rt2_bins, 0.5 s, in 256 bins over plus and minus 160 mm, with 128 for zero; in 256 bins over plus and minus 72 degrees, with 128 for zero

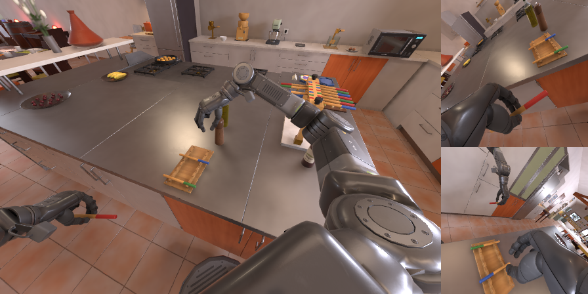R 491 -211 253, 4 19 -98, 19 96 19, 19, tips 15 30 125, 23 64 126, 7 64 126, -10 40 66, -22 39 60. L 402 238 141, 0 0 -100, -86 50 0, 7, tips 15 -36 124, 24 -58 125, 6 -58 125, -10 -43 55, -22 -42 51. Base. Head -28 45. Camera 63 -39 605, 62 -33 -71, -47 -88 0

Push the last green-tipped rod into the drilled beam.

0 121 206 46 129 128 181 202 128 128 128 128 128 128 128 128 128 128 128 128 128 128 128 128 128 128 128 128 128 255 128 128 128 128 128 128 128 128 128 128 128 128 128 128 128 128 128 128 128 128
